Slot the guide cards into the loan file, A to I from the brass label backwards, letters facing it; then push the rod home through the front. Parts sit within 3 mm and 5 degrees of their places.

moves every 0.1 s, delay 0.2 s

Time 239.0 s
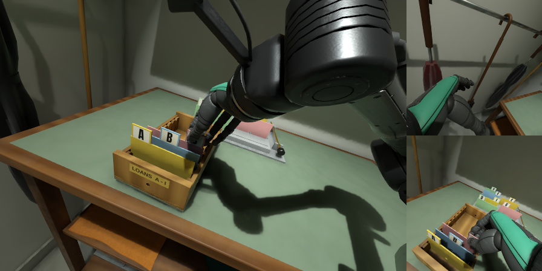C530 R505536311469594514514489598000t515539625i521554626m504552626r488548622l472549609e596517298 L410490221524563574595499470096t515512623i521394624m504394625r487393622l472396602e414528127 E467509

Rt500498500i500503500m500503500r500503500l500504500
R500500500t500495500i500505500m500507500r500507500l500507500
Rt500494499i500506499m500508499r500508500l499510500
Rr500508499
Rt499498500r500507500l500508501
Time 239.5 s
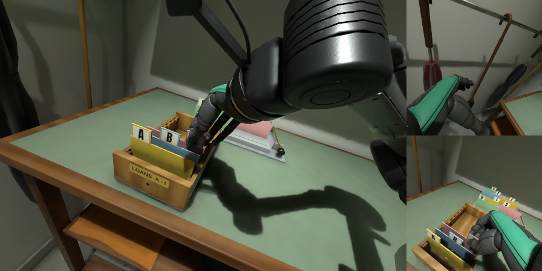C530 R505537311469594514514489598006t516536625i521558626m504556626r488553622l473553609e596517298 L410490221524563574595499470096t515512623i521394624m504394625r487393622l472396602e414528127 E467509

Ri500501500
Rl501503500
hold
hold
hold
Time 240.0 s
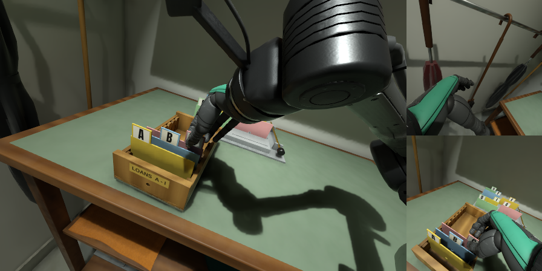C530 R505537311469594514514489598016t515532625i521562625m503562625r488562622l472564609e596517298 L410490221524563574595499470096t515512623i521394624m504394625r487393622l472396602e414528127 E467509

R500485500
R500472503
R501466516499500500500
R503471533
R505483548499501500500
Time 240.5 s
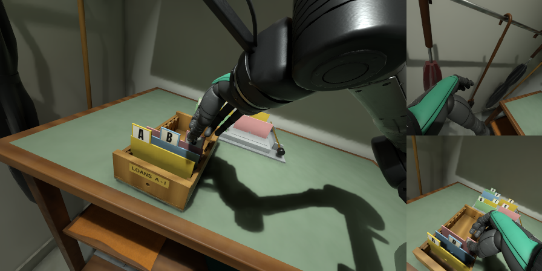C530 R504531311469594515514489598015t515532625i521562625m503562625r488563622l473564609e595515299 L410490221524563574595499470096t515512623i521394624m504394625r487393622l472396602e414528127 E467509

R505495556e503507500
R505503559500501500500e502506500
R505503559500501500500
R505504558500501500500
R505505558500501500500
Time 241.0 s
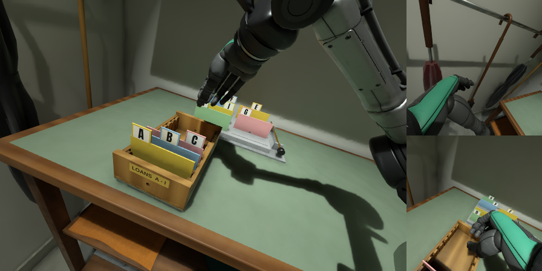C531 R506524333470595512515492599015t515532625i521562625m503562625r488563622l473564609e595516299 L410489221524563574595499470096t515512623i521394624m504394625r487393622l472396602e414528127 E467509

R505508558500501500500
R505510555
R504512545e491501505
R503511533
R501507517501501500500
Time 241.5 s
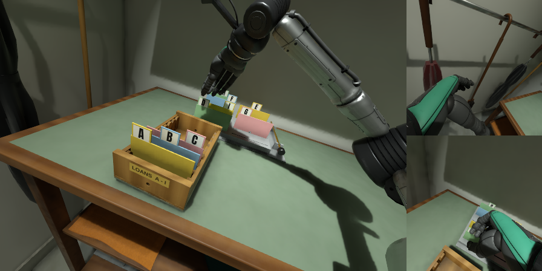C531 R508527362471595511516493599015t515532625i521562625m503562625r488563622l473564609e591519302 L410489221524563574595499470096t515512623i521394624m504394625r487393622l472396602e414528127 E467509

R500504506
hold
hold
hold
R499507501500499500500
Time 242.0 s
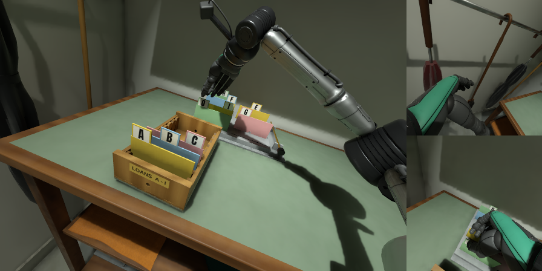C530 R508530371471595512516493598015t515532625i521562625m503562625r488563622l473564609e590519303 L410490221524563574595499470096t515512623i521394624m504394625r487393622l472396602e414528127 E467509

R498515502501499500500
R498520501
R499518500
R500511500
hold
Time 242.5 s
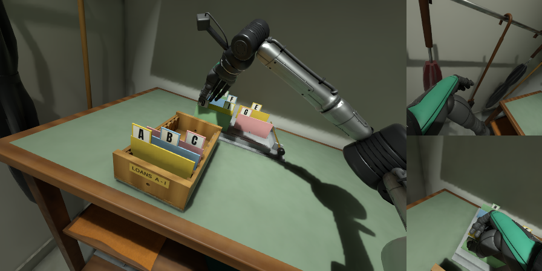C530 R508536371471595512516492598015t515532625i521562625m503562625r488563622l473564609e591521303 L410490221524563574595499470096t515512623i521394624m504394625r487393622l472396602e414528127 E467509

hold
Rt500505499i500497500m501498500r500496500l500498500
Rt500507499i500495500m501496500r500494500l500496500
Rm500496500l500496500
Rt500504500i500495500m500496500r500494500l500496500
Rt500503500i500495500m500496500r500494500l500496500
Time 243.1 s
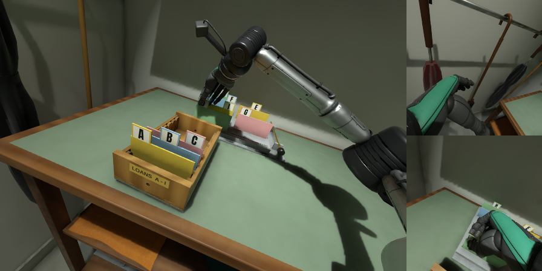C530 R508538371470595512516492598012t515534625i521561625m504561625r488561622l473564609e591522303 L410490221524563574595499470096t515512623i521394624m504394625r487393622l472396602e414528127 E467509

Rt500503500i500495500m500495500r500494500l500496500
Rt500504500i500494500m500495500l500496500
Rt500499500i500500499m500495500l500496500
Rt501503499i499497499m500501500r500497499l500494500
Rt501508497i499496498m500501499
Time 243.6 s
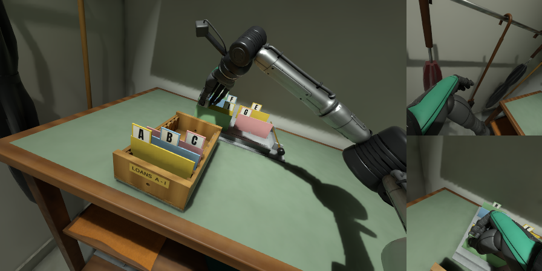C530 R508538371470595512516492598000t515539625i521554626m504554625r487552622l473556609e591522303 L410490221524563574595499470096t515512623i521394624m504394625r487393622l472396602e414528127 E467509

Rt501509497
Ri500495498m500499499l500498500
hold
Rm500499500
hold
hold
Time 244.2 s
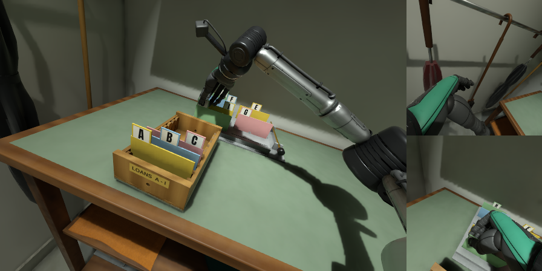C530 R508538371471595512515492598000t515540624i521554626m504553625r487550622l472550609e591522303 L410490221524563574595499470096t515512623i521394624m504394625r487393622l472396602e414528127 E467509

R500490500
R500478499
R498464494
R494458487500500499500e490482500
R487462471500501498500
R480472457501502496500
R476480447501502496500
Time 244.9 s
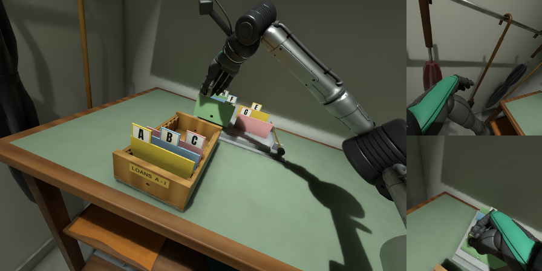C530 R507526369471595512516492598000t515540624i521554626m504553625r487550622l472550609e588518303 L410489221524563574595499470096t515512623i521394624m504394625r487393622l472396602e414528127 E467509

R475483446501502496500
R475484445500502495500t499507498r501498499e479480501
R475484445500502495500e475477500
R475484445500502495500e473475498
R476485447500502496500
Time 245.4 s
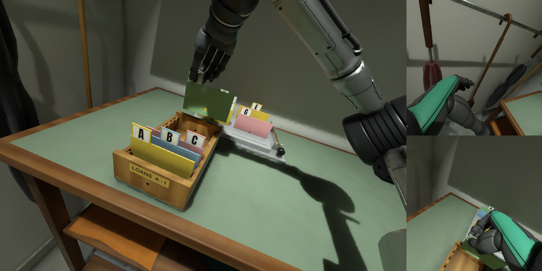C531 R496515345477596515518489598000t515540624i521554626m504553625r487550622l472550609e580509304 L410489221524563574595499470096t515512623i521394624m504394625r487393622l472396602e414528127 E467509

R480487455500501496500
R485491467500501497500e480482494
R492495482e491487494
hold
R500499499
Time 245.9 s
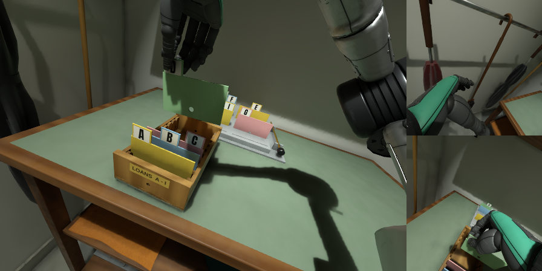C530 R487509322485597517520486597000t515539624i521554626m504553625r488550622l472550609e568498302 L410489221524563574595499470096t515512623i521394624m504394625r487393622l472396602e414528127 E467509

hold
hold
R498508502499499500500
R497517504497499500500
R496524506496499500500
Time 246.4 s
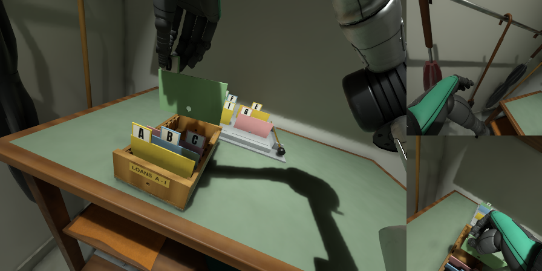C531 R486508320485597517521486597000t515539624i521554626m504553625r488550622l472550609e567497301 L410489221524563574595499470096t515512623i521394624m504394625r487393622l472396602e414528128 E467509

R496525506496499500500
R497524505497499500500
R499521504497499500500
R500517502
R499514501
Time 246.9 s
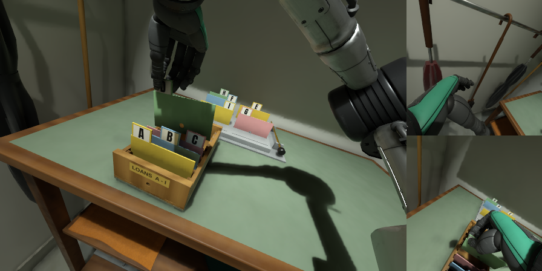C531 R484520322485598511519492598000t515539624i521554626m504553625r488550622l472550609e567502304 L410489221524563574595499470096t515512623i521394624m504394625r487393622l472396602e414528127 E467509

R498512500
R497512500500500501500e503503501
R501512500501500505500e510505500
R506511499502501507500
R506508498502500506500
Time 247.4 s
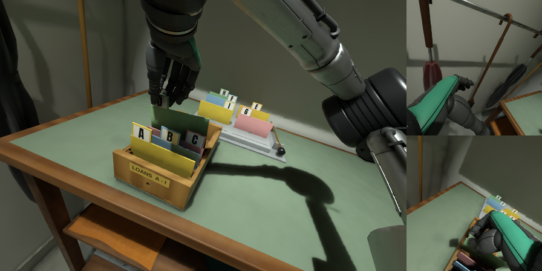C531 R483527323484598509518494598000t515539624i521554626m504553625r488550622l472550609e568505305 L410489221524563574595499470096t515512623i521394624m504394625r487393622l472396602e414528127 E467509

hold
hold
hold
R502505499501501502500
R504511499501501504500
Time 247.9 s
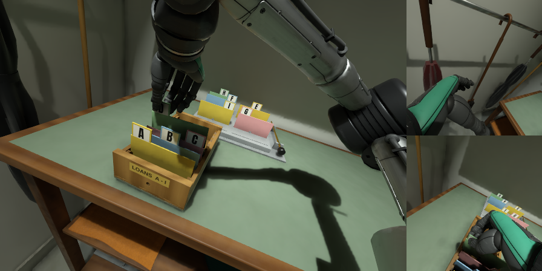C531 R485530322477597511519493598000t515539624i521554626m504553625r488550622l472550609e573507305 L410489221524563574595499470096t515512623i521394624m504394625r487393622l472396602e414528128 E467509

R505515499502500505500
R505514499501500504500t500506498i500497499r500499500
R503509499501500503500t500502500i500499500r500499500
Rt500499500i500501500m500501500r500501500l500501500
Rt500498500i500501500m500502500l500502500
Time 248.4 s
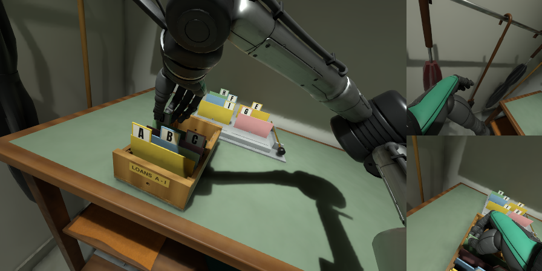C531 R486535322472595513520492598000t515539624i521554626m504553625r488550622l472550609e577511306 L410489221524563574595499470096t515512623i521394624m504394625r487393622l472396602e414528127 E467509

Rt500498500i500502500m500503500r500502500l500503500
Rt500498500i500503500m500503500r500503500l500503500
Rt500495500i500506500m500506500r500508500l499505500
Rt500495500r500510500l500511500
Rm500504501
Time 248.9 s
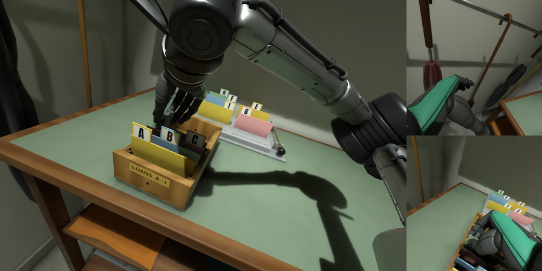C531 R486536322470595514520492598005t515537625i521557626m504556625r488553622l472553609e578511306 L410489221524563574595499470096t515512623i521394624m504394625r487393622l472396602e414528127 E467509

Rm500502501l500508500
Rl500503500
hold
hold
hold
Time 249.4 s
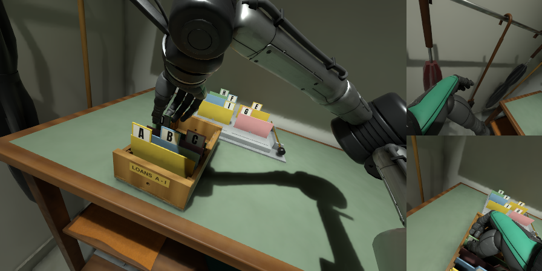C531 R486535322470595514520492598014t515532625i521561626m504561625r488562622l472564609e578511306 L410489221524563574595499470096t515512623i521394624m504394625r487393622l472396602e414528128 E467509

R501486500
R503472502
R513466511
R525471523500499500500e521499492
R536483534500499501500e533507489
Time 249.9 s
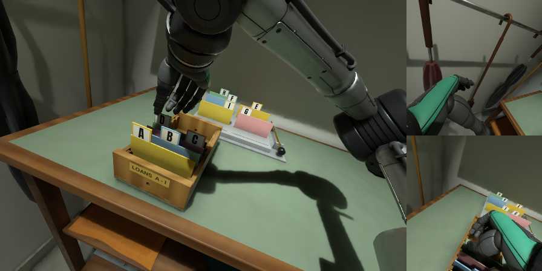C531 R487529323471595514520492598014t515532625i521561626m504561625r488562622l472564609e578510305 L410489221524563574595499470096t515512623i521394624m504394625r487393622l472396602e414528127 E467509

R541494539
R543501541500499501500
R542502541
R542501541501499501500
R542502540
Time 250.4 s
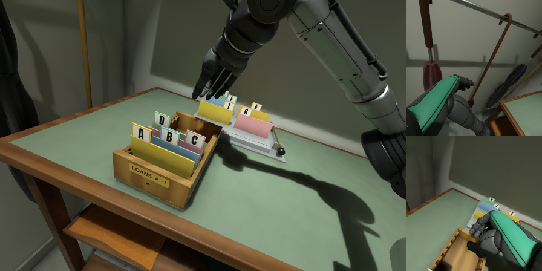C531 R505523340469594513518493598014t515532625i521561626m504561625r488562622l472564609e592515301 L410489221524563574595499470096t515512623i521394624m504394625r487393622l472396602e414528127 E467509

R543502540501500501500
R543501541501500501500e518509487
R543501541501499501500
R542501540
R542502540
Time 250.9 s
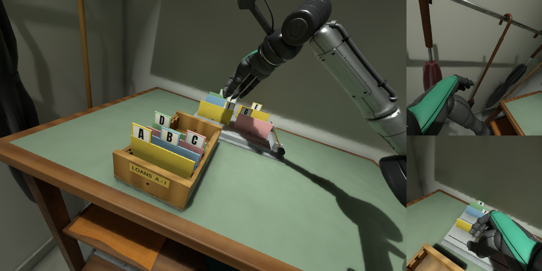C531 R525524361468594513517492598014t515532625i521561626m504561625r488562622l472564609e603522295 L410489221524563574595499470096t515512623i521394624m504394625r487393622l472396602e414528127 E467509

R542502540500500501500
R542503540
R542505540501500501500
R541507540
R539509538e494498504
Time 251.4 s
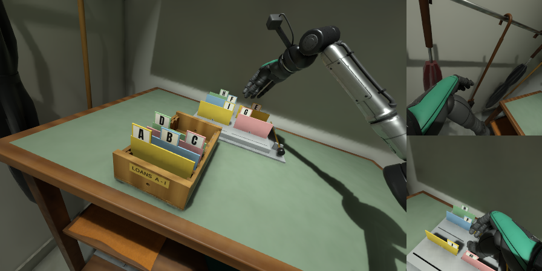C530 R546525382466593512516493598014t515532625i521561626m504561625r488562622l472564609e606525293 L410489221524563574595499470096t515512623i521394624m504394625r487393622l472396602e414528127 E467509

R532509531501500500500e493497505
R524507523e495498505
R512505512e497500504
Re499500502
R499499500
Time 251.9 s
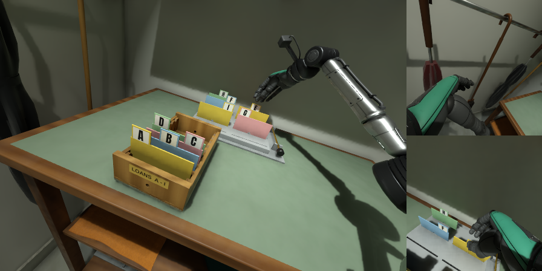C530 R561530397466593512515493599014t515532625i521561626m504561625r488562622l472564609e603525296 L410490221524563574595499470096t515512623i521394624m504394625r487393622l472396602e414529127 E467509

hold
hold
R500508499
R500517499
R500522499
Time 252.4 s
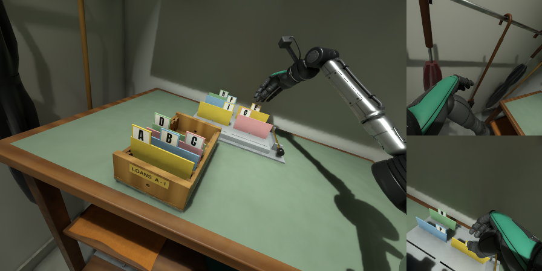C530 R562530398466593513515492598014t515532625i521561626m504561625r488562622l472564609e602525296 L410490221524563574595499470096t515512623i521394624m504394625r487393622l472396602e414529127 E467509

R500519499
R500512499
hold
hold
Rt500504500i500495500m500497500r500496499l500497500
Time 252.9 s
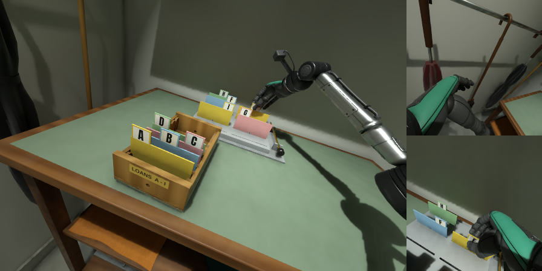C530 R562539398466593513516492598014t515532625i521561626m504561625r488562622l472564609e605528294 L410490221524563574595499470096t515512623i521394624m504394625r487393622l472396602e414528127 E467509

Rt500506500i500493500m500495500r500494499l500495500
Rt500506500i500493500m500495500
Rt500506500i499492499m500494500r500495500l501495500
Rt500506500m500495500r500496500l501495500
Rt500501499i500497499m500494499r500496500l500495500
Rt501506498i500496498m500500499r500493500l500492500
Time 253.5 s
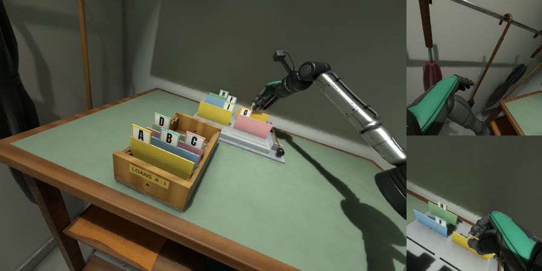C530 R562539398466593513516492598002t515538625i521554626m504556626r488556621l472559609e605528294 L410490221524563574595499470096t515512623i521394624m504394625r487393622l472396602e414529127 E467509

Rt501509497i500494498m500500499l500494500
Rm500501500
Rr500499499
R500494500i499494498m500499500r500498499
R500484500
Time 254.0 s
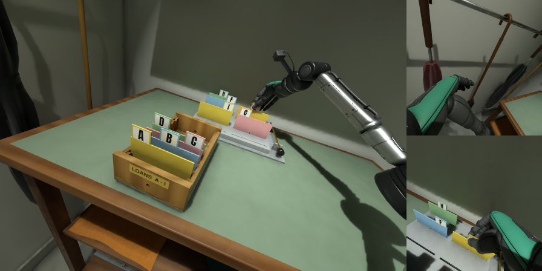C530 R562539398466593513515492598000t515539625i522553626m504553625r487550622l472550609e605528294 L410490221524563574595499470096t515512623i521394624m504394625r487393622l472396602e414528127 E467509

R500470500
R500457499e486483509
R500446499e481476510 Le499501501
R500440499
R495444494
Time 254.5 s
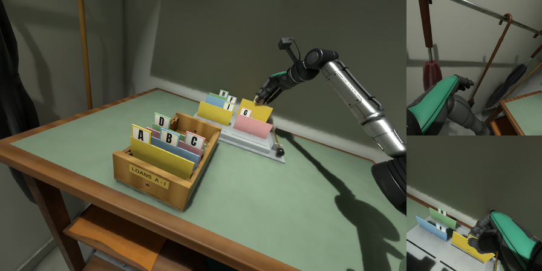C530 R562529398466593513515492599000t515539625i521553626m504553625r487550622l473549609e602525296 L410490221524563574595499470096t515512623i521394624m504394625r487393622l472396602e414529127 E467509

R484449484
R474464471501501499500
R466482460
R461498455501501498500e517506491
R459504454500501498500e514506492
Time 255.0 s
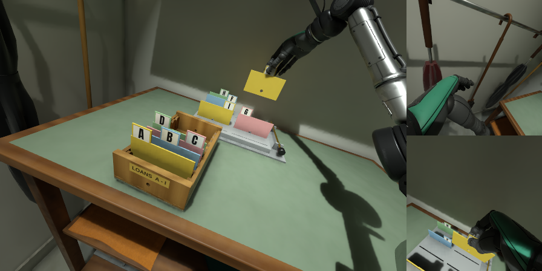C531 R557502392466593514516491598000t515539625i521553626m504553625r487549622l473549609e594513299 L410489221524563574595499470096t515512623i521394624m504394625r487393622l472396602e414528127 E467509

R458504453500501498500e509503494
R458504453500501498500e504501497
R458504453
R458504454500500499500
R458505453500501498500t499508497r501498499
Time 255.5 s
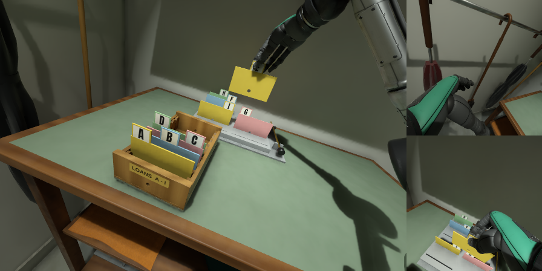C531 R537503369470594517518489598000t515539625i521553626m504553625r487549622l473549609e600515295 L410489221524563574595499470096t515512623i521394624m504394625r487393622l472396602e414528127 E467509

R458504453501501498500
R458504453e485486505
R458504453500500498500e481483506
R459503453500501498500e476481507
R459503453500501498500e472480507
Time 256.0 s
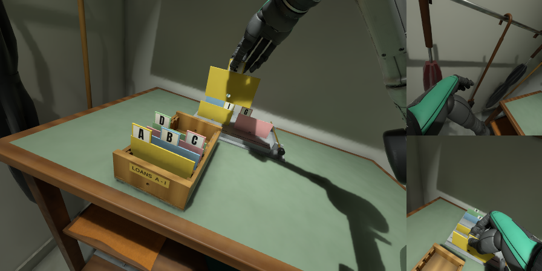C530 R517505346473594519520486597000t515539625i521553626m504553625r487549622l473549609e596512297 L410489221524563574595499470096t515512623i521394624m504394625r487393622l472396602e414528127 E467509

R463503459
R470503467500500499500
R481501479500500499500
R491501489
hold
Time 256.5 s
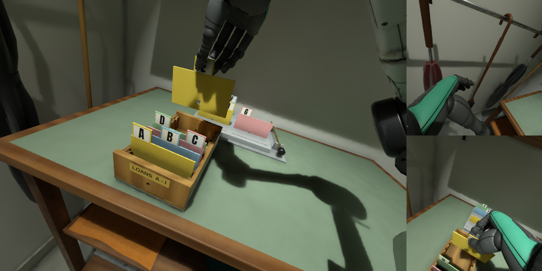C531 R499507325476595521521484597000t515539625i521553626m504552625r487549622l473549609e583503300 L410489221524563574595499470096t515512623i521394624m504394625r487393622l472396602e414528127 E467509

hold
R501499501
R500500501
R499508502498500499500
R498517504497499499500
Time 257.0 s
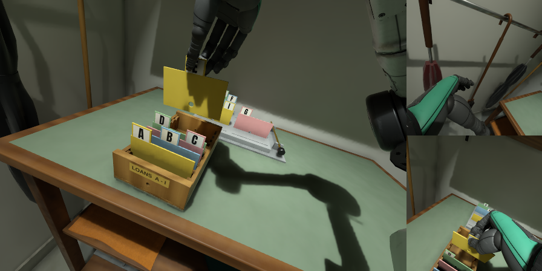C531 R497507322476595520521484597000t515539625i521553626m504552625r487549622l473549609e580502300 L410489221524563574595499470096t515512623i521394624m504394625r487393622l472396602e414528127 E467509

R498523506496499499500
R498525506495499499500
R499523505495499499500e505508502
R499521504496499500500e506507501
R500517502
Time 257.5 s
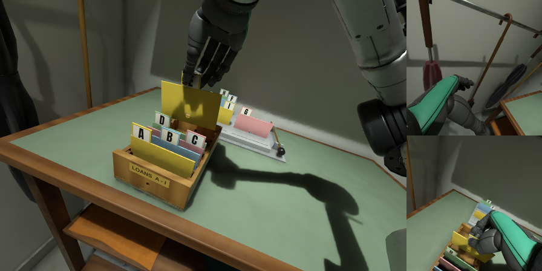C531 R496515324477596515519489598000t515539625i521553626m504552625r487549622l473549609e581505302 L410489221524563574595499470096t515512623i521394624m504394625r487393622l472396602e414528127 E467509

R499514501
R498512501
R497513501500500501500
R501514499501500504500
R506514498502500507500
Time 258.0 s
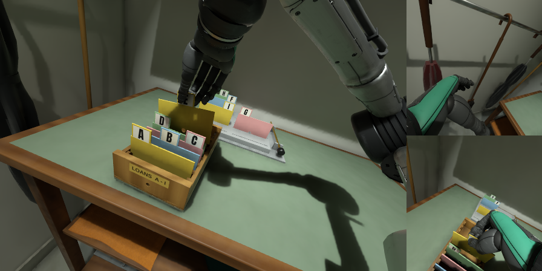C530 R496523325477597512519493598000t515539625i521553626m504552625r487549622l473549609e583508303 L410490221524563574595499470096t515512623i521394624m504394625r487393622l472396602e414528127 E467509

R507509498502500506500
hold
hold
hold
R501507499501500502500
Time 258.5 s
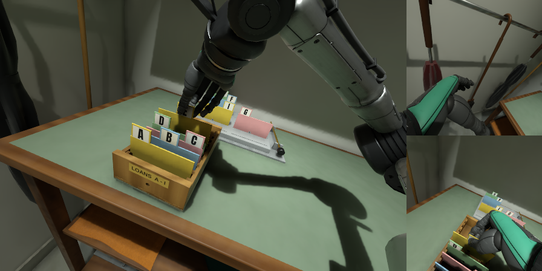C530 R497529325470595513519492598000t515539625i521553626m504552625r487549622l473549609e588513302 L410489221524563574595499470096t515512623i521394624m504394625r487393622l472396602e414528127 E467509

R503514499501501503500
R504518499501501504500
R504516499501500504500t500506498i500496498r500499499
R502510499t500502500i500499500r500499500
R501504500t500499500i500501500m500501500r500501500l500501500
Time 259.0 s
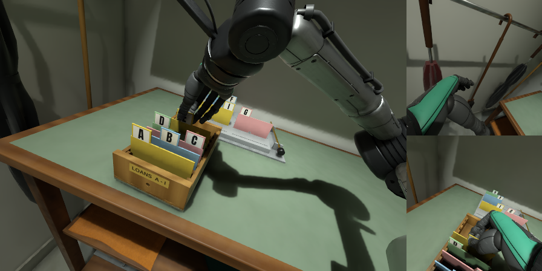C530 R497534324467593515520492598000t515539625i521553626m504552625r487549622l473549609e590515302 L410490221524563574595499470096t515512623i521394624m504394625r487393622l472396602e414528127 E467509

R500500500t500499500i500501500m500502500r500501500l500502500
Rt500498500i500502500m500503500r500502500l500503500
Rt500498500i500503500m500503500r500503500l500503500
Rt500495499i500507499m500506500r500508500l500505500
Ri500507499m500506500r500508499l500511500
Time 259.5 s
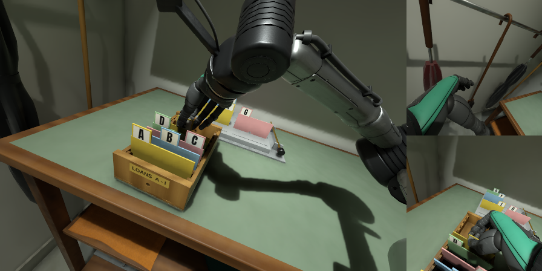C530 R498536324465592515520492598002t515537625i521555626m504554625r487550622l473551609e592517301 L410490221524563574595499470096t515512623i521394624m504394625r487393622l472396602e414528127 E467509

Rr500509500
Rt500498500i500502500m500503500
Rl500504500
Rl500502500
hold
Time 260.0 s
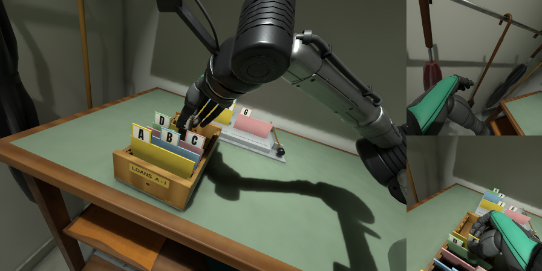C530 R498536324465592515520492598014t515532624i521562625m504561625r487561621l473563609e592517301 L410490221524563574595499470096t515512623i521394624m504394625r487393622l472396602e414528127 E467509

hold
R501484500
R502470503e498488498
R509465517
R518472533
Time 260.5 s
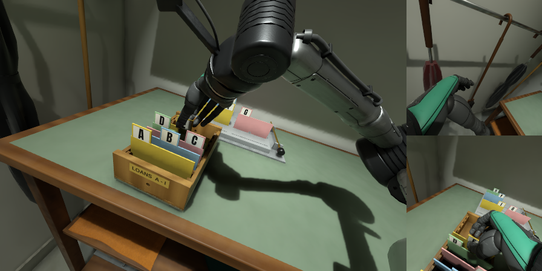C530 R498535324465593515520492598015t515531624i521562625m504562625r487562622l473564609e592517301 L410490221524563574595499470096t515512623i521394624m504394625r487393622l472396602e414528127 E467509

R525485546500499500500
R528496552
R529502554
R529502555
R529502554501499500500e507506496
